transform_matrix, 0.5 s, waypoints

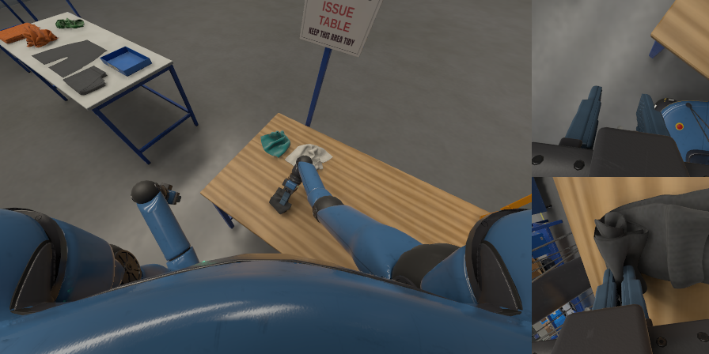R 437 -89 52, -60 41 -69, 57 -39 -72, 9. L 400 403 192, 32 15 -93, -15 -97 -21, 42. Base. Head 0 60. Camera 97 0 898, 50 0 -87, 0 -100 0
right matrix: 0.568 0.567 -0.596 0.437 0.823 -0.393 0.410 -0.089 -0.002 -0.723 -0.690 0.052; gripper: 0.009
left matrix: 0.934 -0.150 0.325 0.400 -0.209 -0.966 0.155 0.403 0.290 -0.212 -0.933 0.192; gripper: 0.042
base: 0.000 0.000 0.000
head: 0.001 1.048

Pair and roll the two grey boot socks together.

right matrix: 0.545 0.593 -0.592 0.450 0.838 -0.390 0.381 -0.086 -0.005 -0.704 -0.710 0.047; gripper: 0.005
left matrix: 0.934 -0.150 0.324 0.400 -0.209 -0.966 0.154 0.403 0.290 -0.212 -0.933 0.192
head: 0.003 1.046
